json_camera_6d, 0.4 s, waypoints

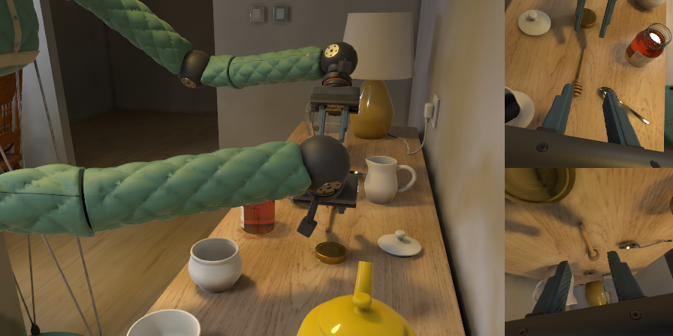R 147 75 836, 20 39 90, -97 -7 25, 44. L 179 -73 965, -16 92 -36, -97 -8 24, 36. Camera 1239, -1 -94 -34
{"right": {"position": [0.147, 0.075, 0.836], "rotation": [-0.163, 0.918, -0.362, -0.965, -0.073, 0.250], "gripper": 0.044}, "left": {"position": [0.179, -0.073, 0.965], "rotation": [-0.196, -0.388, -0.901, -0.967, -0.076, 0.243], "gripper": 0.036}}

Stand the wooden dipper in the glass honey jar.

{"right": {"position": [0.155, 0.112, 0.871], "rotation": [-0.152, 0.918, -0.365, -0.970, -0.068, 0.233], "gripper": 0.026}, "left": {"position": [0.179, -0.073, 0.966], "rotation": [-0.195, -0.388, -0.901, -0.967, -0.076, 0.243], "gripper": 0.036}}
